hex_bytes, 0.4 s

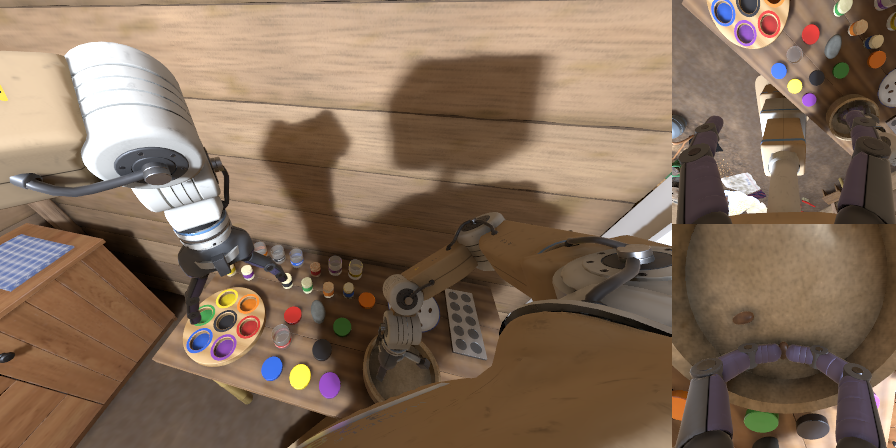R 138 714 205, 0 100 0, -52 0 -86, 4, tips 0 -11 129, 0 10 130. L -164 351 205, 0 100 0, 85 0 53, 126, tips 0 75 146, 0 -74 147. Base. Head -32 42. Camera 742, 0 67 74, 100 0 0

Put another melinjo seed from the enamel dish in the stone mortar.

800800800800800800F5C8007AD81E80087382C800800800800800800000800800800800800800800800800800800
